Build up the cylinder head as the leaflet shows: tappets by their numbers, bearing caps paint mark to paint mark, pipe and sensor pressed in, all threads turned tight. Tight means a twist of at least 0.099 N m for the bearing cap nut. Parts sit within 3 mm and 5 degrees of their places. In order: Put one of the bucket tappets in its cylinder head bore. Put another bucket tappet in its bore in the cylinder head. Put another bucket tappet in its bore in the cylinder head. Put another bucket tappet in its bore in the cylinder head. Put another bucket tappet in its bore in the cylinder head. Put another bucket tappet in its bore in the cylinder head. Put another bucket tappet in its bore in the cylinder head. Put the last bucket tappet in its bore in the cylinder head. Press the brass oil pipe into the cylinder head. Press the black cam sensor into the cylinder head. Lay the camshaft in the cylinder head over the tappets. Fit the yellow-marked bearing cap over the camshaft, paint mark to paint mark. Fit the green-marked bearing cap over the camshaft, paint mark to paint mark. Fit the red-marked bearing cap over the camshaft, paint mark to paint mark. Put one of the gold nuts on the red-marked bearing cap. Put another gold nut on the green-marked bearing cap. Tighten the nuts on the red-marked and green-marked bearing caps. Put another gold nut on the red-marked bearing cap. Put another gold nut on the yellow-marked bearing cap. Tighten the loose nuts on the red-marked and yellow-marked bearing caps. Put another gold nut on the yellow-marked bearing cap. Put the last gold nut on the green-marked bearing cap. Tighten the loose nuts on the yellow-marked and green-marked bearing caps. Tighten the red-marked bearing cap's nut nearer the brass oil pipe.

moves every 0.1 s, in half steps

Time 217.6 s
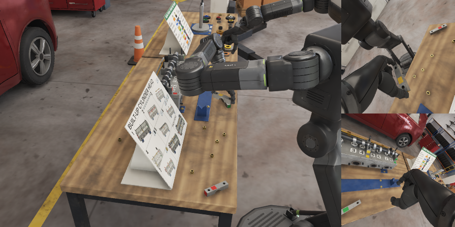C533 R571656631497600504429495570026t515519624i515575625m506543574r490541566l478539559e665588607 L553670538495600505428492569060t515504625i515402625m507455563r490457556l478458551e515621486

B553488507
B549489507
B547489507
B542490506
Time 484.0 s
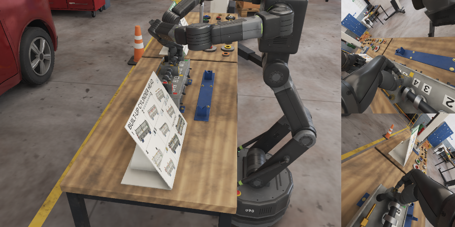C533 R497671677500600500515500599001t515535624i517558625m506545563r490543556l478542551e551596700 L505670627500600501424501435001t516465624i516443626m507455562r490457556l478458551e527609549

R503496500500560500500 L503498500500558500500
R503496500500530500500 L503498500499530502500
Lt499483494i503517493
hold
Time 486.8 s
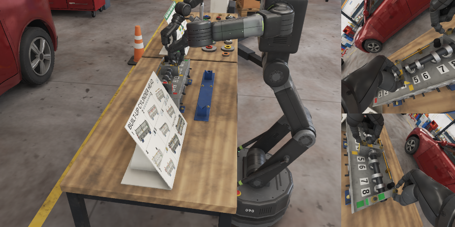C533 R496670677501600500422501437008t515530624i516563626m507543574r490540566l478539559e573589732 L504670626500600501600500498008t515470624i515437626m506457574r490460566l478461559e527605546

R503498500500450500500e509578515 L503498500497450500500
R501500498500436500500e498588499 L503500500499438502500
R503500497500424500500e488590483 L503500497500426500500
R501492498500414503500 L501494498500414500500e498506573
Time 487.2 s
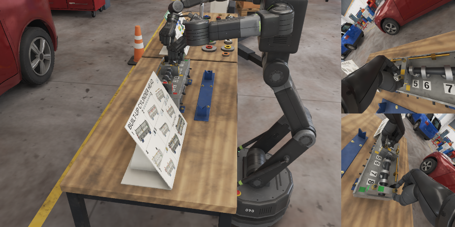C533 R497670677500600500461500408008t515530624i516563626m507543574r490540566l478539559e573607733 L505670626500600501589500546008t515470624i515437626m506457574r490460566l478461559e526608558

R504502498502402501500 L504502498498404499500e499484581
R501498496500396500500 L504498498498398499500e501458588
R502496494500394500500 L503496497500394500500e506444582
R504496495502404501500 L503496497500404500500e509462569
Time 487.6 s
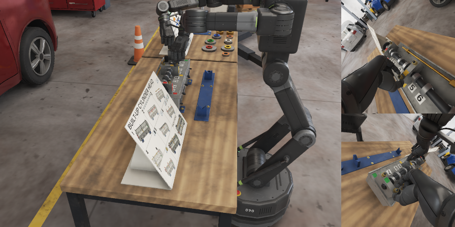C533 R497671677500600499534499406008t515530624i516563626m507543574r490540566l478539559e561612717 L505671626500600500534500594008t515470624i515437626m506457574r490460566l478461559e526602575

R503494497502420501500 L501494498500422500500e510470552
R503498497503446500500 L503498497500450500500e507482536
R503494497 L501494498500478500500
hold
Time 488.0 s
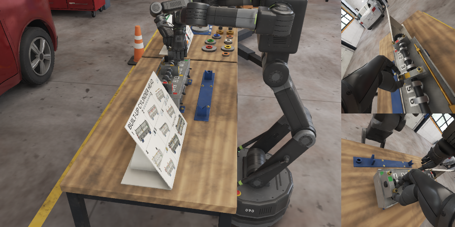C533 R497671677500600499561499421008t515530624i516563626m507543574r490540566l478539559e553611703 L505670626500600500503500600008t515470624i515437626m506457574r490460566l478461559e528597582

hold
R503498500502496501500i500499500 Lt500499500i500502500
R501498498502482501500t500505500i500495500 L501500498502496501500t500495500i500506500
R501498498502470501500i500495500 L500500497502494501500
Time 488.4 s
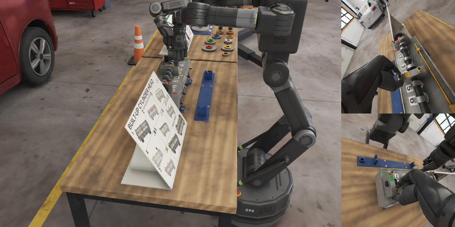C533 R497671677500600499568500427004t515533624i516560626m507543574r490540566l478539559e552611701 L505670626500600500502500600004t515467624i515440626m506457574r490460566l478461559e528597582

R501496496503478500500t500505500i500494500 L501498496t500495500i501507500
R503496497501494498500t500505500i500499500 L503496497500500500500t500499500i501503499
R504498498500504500500t500506498i501492497 L501498498500504500500t501493498i502508497r500500499l501500499
R504498501500512500500t501512496i502486495m500500497r500500497l501500498 L502498501500512500500t501485495i502513495m500500497r500500497l501499497
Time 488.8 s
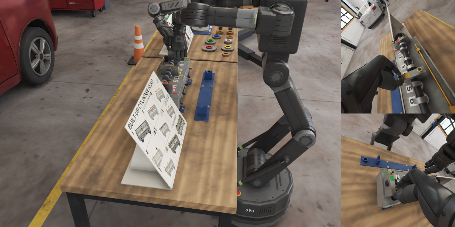C533 R497671677500600500571500429001t515535625i516559626m507543574r490540566l478539559e551611697 L505670626500600500503500600001t515466625i516442626m506457574r490460565l479461559e528598582

R503498500500548500500t502517493i503481492e524498563 L501498498500548500500t502481493i503518493
R503498500502586501500i503482493m500500497r500500497l501501497 L500498497500584500500t502483494m500500497r500500497l501500497
R503496500499606502500t502517494i503482493m500500497r500500497 L501496498500602500500t502483494i503518493m500500497r500500497l500500498e495458458
R502496501499610502500m500500497l500500498 L500496500500604500500m500500497l500500498
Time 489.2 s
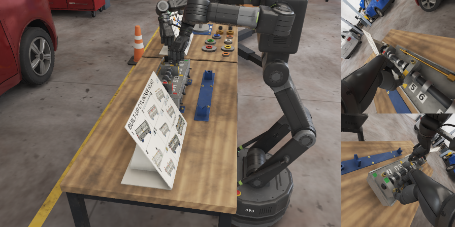C533 R497671677500600501527501404000t514536624i516558625m507544570r490540562l479540556e560611717 L505670626500600500552500585000t515465624i517443626m506456570r490460562l479461556e527592576

R502496501499608502500m500500497r500500497l500500498e571490593 L500498500500602500500m500500497r500500497l500500498
R501496498499604502500 L500498497502600501500e496490425
R501496498499592502500t504517494m500500497r500501497l500501498e545460552 L500496497502588501500t504482494m500500497r500499497l500499498
R501496498499580502500 L501496498502574501500
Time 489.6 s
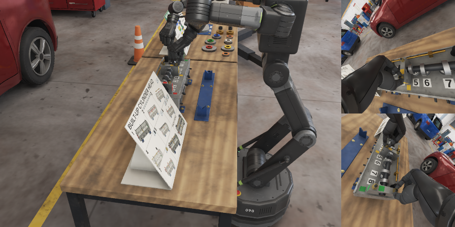C533 R497671677501600501448501415000t514535624i516558626m507544566r490541559l478541553e573606733 L505670626500600500597500523001t515465624i517443626m506456566r490460558l479460553e526588562

R500496500499570502500m500500497r500501498l500501498 L500498500500566500500
R503496500499566502500 L500498500500562500500m500499498r500499498l500499499
R504496498499562502500m500501498r500501498l500501498 L501496498502560501500
R504498498498560499500e500484500 L501496498503558500500e509492451
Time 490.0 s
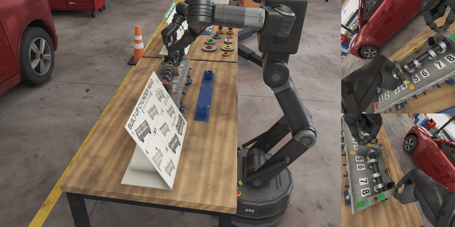C533 R497671677500600501415500448001t514535624i516558626m507544564r490542556l478542551e576597735 L505670626500600500597500477001t515465624i517443626m506455564r490459556l478459552e528587551

R503498497498562499500 L500498500501560498500m500499499r499498499l500499499
R503498500500570500500m500500499r499501499 L502498501500566500500
R503498500500576500500 L503498500500572500500e512482466
R501496498500572500500 L503498500501566498500
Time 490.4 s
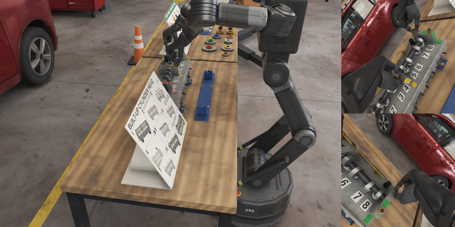C533 R497671677500600499400500496001t514535624i516558625m507545563r490542555l478542551e574598734 L504671626500600499575499433001t516465625i517443626m506454563r490457556l478458551e530584542

R501496498502554501500 L503498500503550500500
R501496498502538501500 L503496500502536501500
R501496498500532500500 L503498500500530500500e504470514
R501496498501530498500 L504498501500528500500
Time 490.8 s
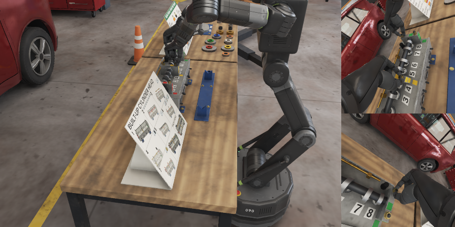C533 R497671677499600500402499522001t514535624i516557625m507545563r489542555l478542551e571599731 L505671626500600500556500417001t516465625i517443626m506454563r490457556l478458551e531579542

R501496498501530498500 L503498500500528500500
R501496498501530498500t505518494i503483494r500501500e481498479 L503498500500528500500e503470528
R501496498500530500500 L503498500500528500500t504482493i501516493e499496507
R501496498500534500500 L502498501500532500500
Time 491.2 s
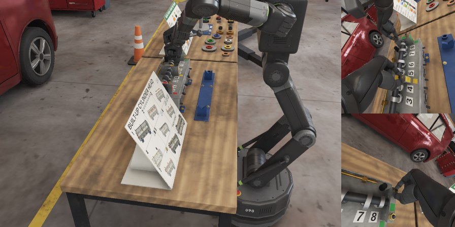C533 R497671678499600500411499545001t514535624i516557626m507545563r490543556l478542551e567600727 L505671627500600500535500406002t516466625i516444625m507454563r490457556l478458551e532573546

R501498498501540498500 L502498501500536500500
R501498498500542497500 L503496500501540498500e494600444
R501498498500542497500 L503496500500540500500i503514495e496598461
R503498500501542498500 L503496500500540500500
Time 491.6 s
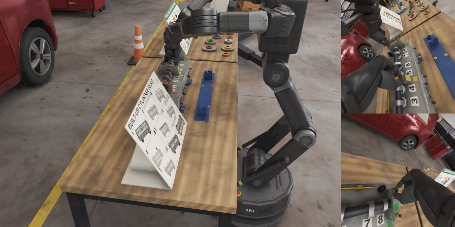C533 R497671677500600500426500567001t514535624i516557626m507545563r490543556l478542551e563601722 L504671627500600500511500401002t518466624i516443625m507454563r490457556l478458551e530591536

R503498500500558500500 L503496500500556500500e497588497
R503498500498582499500e461516437 L504498501500580500500t500482494i502517494
R501498498500600497500t506519494 L504498498500598500500
R501498498500608497500e460518419 L504498501500606500500
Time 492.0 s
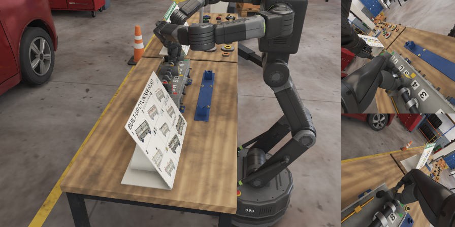C533 R497671677499600500472500596001t513534624i516557626m507545563r490543556l478542551e556604710 L505670626500600500458499409001t517464624i516442626m507454563r490457556l478458551e529606541

R504498498500602497500e464498420 L504498501501598498500
R504498498501584498500 L504498501500580500500
R504498498501558498500 L503498500499554502500
R504498498498528499500 L503498500499526502500
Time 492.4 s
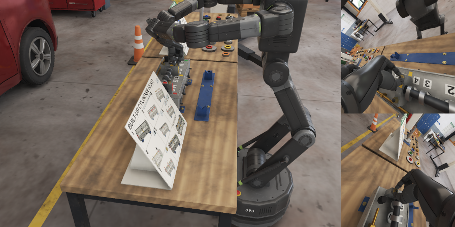C533 R497671677500600501533500594001t514535625i516557626m507545563r490543556l478542551e551606698 L505671627500600501414501450001t518465624i516443626m507454563r490457556l478458551e526609556

R503498500498508499500t508518493i503484493
hold
hold
R503498500498498499500t503509497i501491497 Lt500491497i501509497
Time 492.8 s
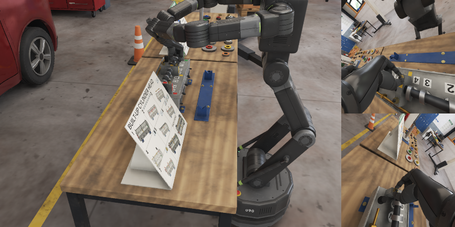C533 R497671677500600500535500594001t515535624i517558626m507545563r490543556l478542551e550606697 L505670627500600501413500451001t517465624i516442626m507454563r490457556l478458551e526609557

R502498501498488499500t499500500i500499500 L503498500500490500500t501500500i500501500
R502498501498454499500t499499500i500501500e507482526 L503498500500452500500t500501500i500499500
R502498501501418498500t500499500i500501500 L501498498499416502500t500501500i500498500e510492418
R506498499501398498500t500498500i499502500 L501498496500398500500t500501500i500498500
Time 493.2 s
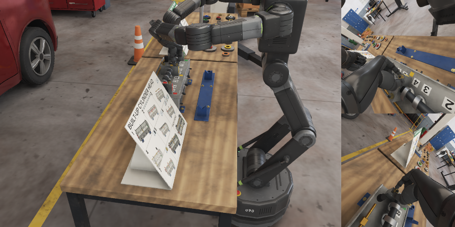C533 R497671677500600501493499600005t515532625i516560626m507545563r490543556l478542551e552603703 L505671627500600499440499420005t517467625i516440626m507454563r490457556l478458551e527608548

R506496499500396500500t500498500i500502500 L501496498500396500500t500502500i500498500e519470415
R504498501498410499500t500497500i499504500m500499504r500498504l500498503e532476562 L503496500503408500500t499504500i499496499m500502503r500502504l501502502
R502498501498424499500t500498500r500499504l500499503 L502496501502420501500t498502500m500501504r500501504l500501502
R500498500500430500500t501500500i499502500m500498505r500498507l500499503 L499496502502428501500i499498499m500501507r500502507l500501504e507432485
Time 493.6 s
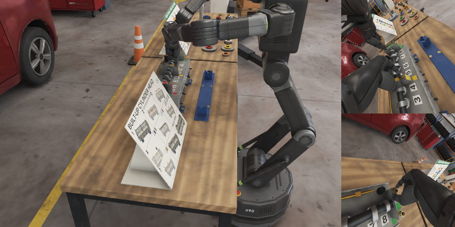C533 R497670677500600500439500579009t514530625i515563626m507544566r490542559l478541553e559597716 L505670626500600500495500400009t516470625i515436626m507456566r490459559l478459552e530600535

R503502500500438500500m499500506r500500504l501498504e529492541 L500500500500436500500m500500504l500501503
R504496501499444502500r500500503 L503496500500444500500i500501500r500500504l501502504e503452503
R502494501499448502500m500501504r500500502l501499503 L506494499500448500500m500500502r500500502l501501503e503490493
R503500500500446500500m500500502r500500502 L505502497501446498500r500500502l501501504e502532488
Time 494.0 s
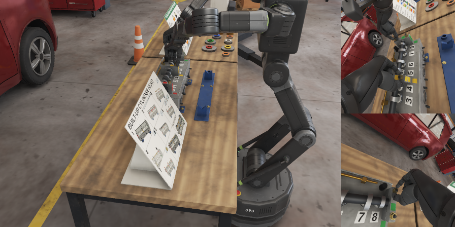C533 R497671677500600500411500546008t515530625i515564626m506543572r490541563l478539557e565596725 L505671626500600499537499407009t515470625i515436626m507456570r490459564l478461557e531591534

R501496498500436500500m500500502r500500502l501500502 L501498498500434500500m500500502l500500502e499556489
R501498498500424500500m500500502 L498498499500420500500m499500502r500500501l500500502
R500498500499422502500r500499501e533490532 L497496500500420503500m499500502
R502500501497428500500l500500501e520476516 L502498501500428503500m500500502
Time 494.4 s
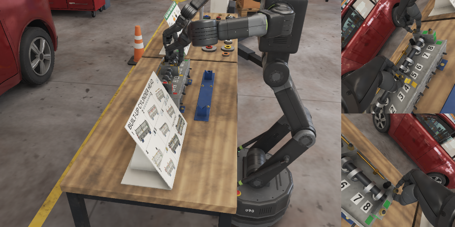C533 R497671677500600501401500488008t515530625i515564626m507543574r490541566l479539559e572594732 L505670626500600500583500444009t515470625i515436626m506456573r490459566l478461560e530600535

R502498501498436499500 L502498501500434500500m500500502
R500496500500438500500 L501498498500436500500
R500496500500442500500 L501498498499440502500
R500496500499446502500e505532509 L504500498497444500500e487506554
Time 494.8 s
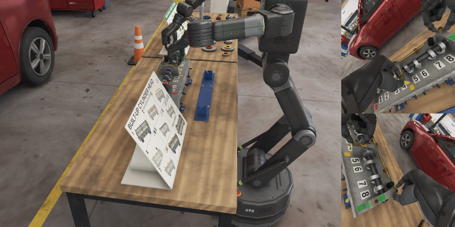C533 R497671677501600500415501447008t515530625i515564626m507543574r490540566l479539560e574591733 L505670626500600500599500486008t515470625i515436626m506457574r490459566l478461560e528604543

R501498498499446502500e506562512 L503498500498446499500
R503500500500440500500e505580507 L501498498500442500500
R503498497502430501500e492586491 L503498500500432500500
R503498497502422501500e483580476 L504500498498422499500
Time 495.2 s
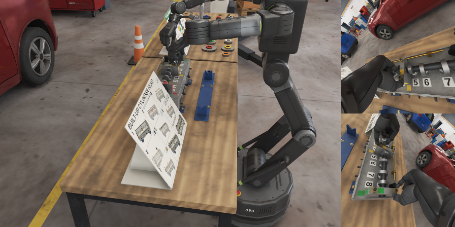C533 R497671677500600500448500414008t515530625i515564626m507543574r490540566l479539560e575606734 L505670626500600501594500533008t515470625i515436626m506457574r490459566l478461560e526606555

R503498497500412500500 L504500498498412499500e497506580
R503500497500402500500 L503500497498404499500e500484580
R501496496500396500500 L503496497500398500500e503468579
R501496496502394501500 L503496497499396502500e507456580
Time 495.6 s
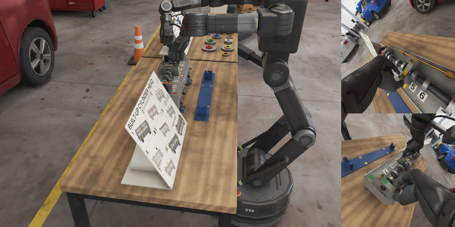C533 R497671677500600499518499402008t515531625i515564626m507543574r490540566l479539560e564613722 L505671626500600500549500587008t515470625i515436626m506457574r490459566l478461560e526604571

R504498495502406501500 L503498497499408502500e509462572
R504494495502424501500 L501494498500424500500e511470550
R504496498503452500500 L503496500501452498500
R503496500504480501500
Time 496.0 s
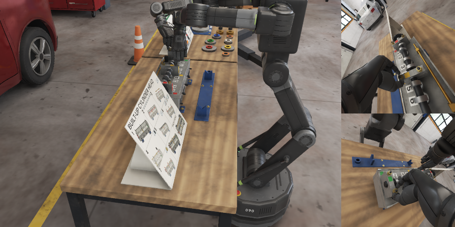C533 R497671677500600498561498421008t515531625i515564626m507543574r490540566l479539560e554612704 L505670626500600500504500600008t515470625i515436626m506457574r490459566l478461560e528598582

L503498497500496500500
L503500497500500500500
hold
R501496498 L501498498
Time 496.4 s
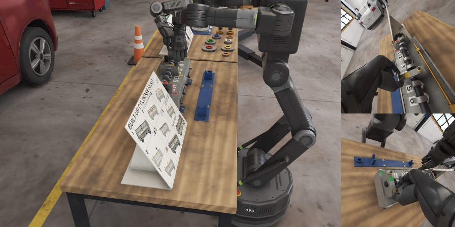C533 R497671677500600499561500421008t515531625i515564626m507543574r490540566l479539560e554612704 L505671626500600500504500600008t515470625i515436626m506457574r490459566l478461560e528598582

R501496498501496498500t500505500i501494500 L501498498500498500500t500495500i501504500e502492507
R503498497501488498500t500506500i501493500 L501498498500486500500t500494500i501505500e504488511
R503498497502480501500t500506500i501492500 L503498497500476500500t500494500i501506500e504490514
R504498498502478501500t500502499i501496499 L506500499500474500500t499498500i500506500e511466532
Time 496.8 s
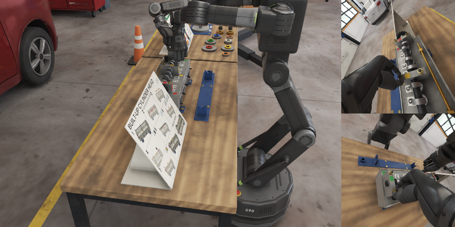C533 R497671677500600500569500428002t515534625i516559627m507543574r490540566l479539560e552611700 L505671626500600500492500600003t515466625i516441626m506456574r490459566l478461560e528597584

R504498498500482500500t500508497i501490496m500500499r500500499l500500499 L503498500500476500500t500495498i500503499e520438545
R504498498500490500500t501514495i503484494m500500497r500500497l501500497 L500494497t501488496i501509496m500500498r500500498l501500498
Rt501518494i503482493 Lt502482494i503515494m500500497r500500497
Rm500500497r500500497l501501497 Lt502482493i503517493m500500497l501500497e497510495
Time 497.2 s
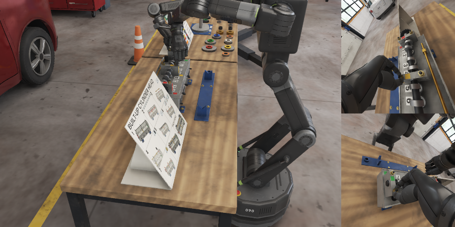C533 R497671677500600500574500432000t515535624i516558626m507543572r490540563l479539557e551611696 L505671626500600500484501599001t515465625i516442625m506456572r490459564l479461558e531589589

R503496500500502500500i503482493m500500497r500500497l501500497 L501496498502502501500t502481494m500500497r500500497
R503496500500506500500m500500497l500500498 L500496497502504501500m500500497r500500497l501500497e495512493
R503498500502522501500m500500497r500500497l500500498 L501496496500522500500t502482494m500500497e493514487
R503498500502560501500 L501496496500562500500m500500497r500500497l500500498e492500475
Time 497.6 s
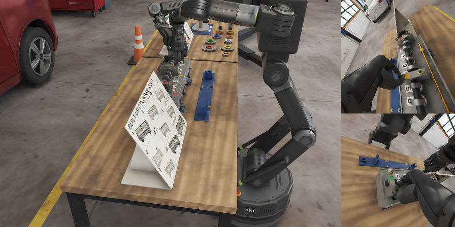C533 R497671677500600500565500424000t515536624i517558626m507544568r490540560l479539554e552612699 L505671626501600500496500600001t515465625i516442625m506456569r490460561l479461555e529591587

R503498500500594500500t502517494m500500497r500501497l500501498e555506616 L500496497499596502500m500500497l500500498
R503496500499610502500 L500496497499610502500
R500496500499612502500t504517494m500500497r500501498l500501498 L500498497500610500500i503516494m500500497r500499498l500499498e487494433
R500496500497610500500 L500498497500608500500e484512415
